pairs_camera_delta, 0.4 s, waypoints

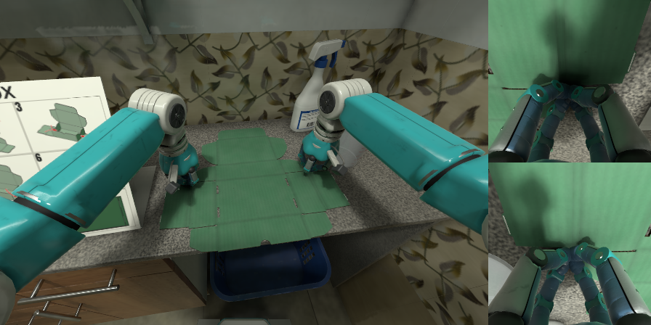R 182 14 512, -2 62 78, -79 -49 37, 0, tips 0 -4 121, 6 0 121, 0 4 121, -6 0 122. L -147 46 480, -1 62 78, -60 62 -50, 0, tips 0 4 121, 6 0 121, 0 -4 121, -6 0 122. Base. Head 0 45. Camera 383, 0 -71 -71

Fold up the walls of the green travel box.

R: position x=+19 y=+31 z=-26 rotation rx=-0.2 ry=+1.7 rz=-1.5 thumb thumb_x=+0 thumb_y=+26 thumb_z=-23 index index_x=-36 index_y=+0 index_z=-37 middle middle_x=+0 middle_y=-36 middle_z=-37 ring ring_x=+36 ring_y=+0 ring_z=-38 | L: position x=+18 y=+31 z=-26 rotation rx=-0.4 ry=-0.8 rz=+0.5 thumb thumb_x=+0 thumb_y=-26 thumb_z=-22 index index_x=-35 index_y=+0 index_z=-37 middle middle_x=+0 middle_y=+35 middle_z=-36 ring ring_x=+36 ring_y=+0 ring_z=-37 | base forward=+0 left=+0 turn_left=+0.0 | head pan=-0.2 tilt=+0.0
